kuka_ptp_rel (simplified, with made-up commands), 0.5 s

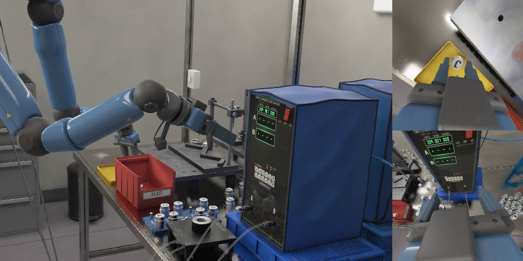R joints 4 30 90 44 -76 -43, 721 -107 398, 60 64 -49, 73 -69 0, 94. L joints 73 8 80 0 -70 0, 214 664 57, 9 29 -95, 96 -28 0, 39. Torso joints 769. Base. Camera 925 -1306 707, -21 95 -24, 97 22 4

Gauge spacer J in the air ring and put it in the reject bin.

L: PTP_REL {A1 -0.06, A2 0.37, A3 -1.84, A4 -0.03, A5 1.43, A6 0.07}
L: GRIP(0.4)
